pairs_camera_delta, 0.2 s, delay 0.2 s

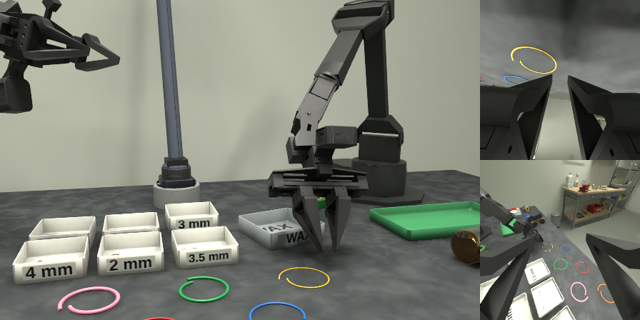R -190 -137 590, 91 32 -26, -30 5 -95, 66. L 125 117 633, 9 87 -49, 97 3 23, 20. Camera 267, 0 -98 -18

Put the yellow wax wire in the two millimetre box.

L: position x=-1 y=+3 z=-1 rotation rx=+0.1 ry=+0.2 rz=-0.2
